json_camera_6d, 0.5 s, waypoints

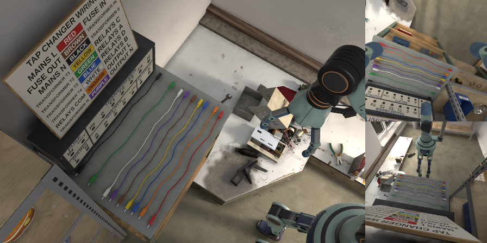R 277 19 860, -11 46 88, -59 69 -43, 123, tips 0 -70 147, 60 35 147, -60 35 147. Base. Camera 1246, 7 -39 -92
{"arm": {"position": [0.277, 0.019, 0.860], "rotation": [0.801, 0.566, -0.195, -0.588, 0.686, -0.428], "gripper": 0.123, "thumb": [0.000, -0.070, 0.147], "index": [0.060, 0.035, 0.147], "middle": [-0.060, 0.035, 0.147]}, "base": [0.000, 0.000, 0.000]}

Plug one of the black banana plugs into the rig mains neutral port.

{"arm": {"position": [0.247, 0.003, 0.889], "rotation": [0.581, 0.724, -0.371, -0.780, 0.367, -0.507], "gripper": 0.089, "thumb": [0.000, -0.057, 0.147], "index": [0.042, 0.024, 0.147], "middle": [-0.042, 0.024, 0.147]}, "base": [0.000, 0.000, 0.000]}
